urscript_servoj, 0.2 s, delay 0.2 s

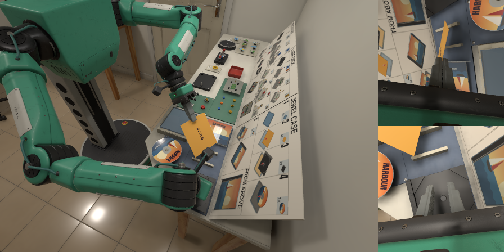R joints 60 36 -38 61 -97 93 -69, 744 -320 898, 7 54 -84, 99 -13 0, 24. L joints 92 11 -97 95 -130 61 -22, 654 -133 968, 61 -35 -71, -62 36 -70, 0. Torso joints 591. Base. Camera 782 -559 1426, -21 63 -75, 93 36 5
servoj([1.0435, 0.6216, -0.6582, 1.0685, -1.6915, 1.6219, -1.1988]) # right
rq_move(199) # right
servoj([1.5976, 0.1862, -1.6860, 1.6631, -2.2739, 1.0695, -0.3904]) # left
rq_move(255) # left
set_torso([0.591])
set_base([0.000, 0.000, 0.0000])

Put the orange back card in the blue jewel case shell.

servoj([1.0402, 0.6392, -0.6551, 1.0673, -1.6774, 1.6365, -1.2276]) # right
servoj([1.6197, 0.3365, -1.6838, 1.7536, -2.0531, 0.8922, -0.7654]) # left
set_base([0.000, 0.000, -0.0004])
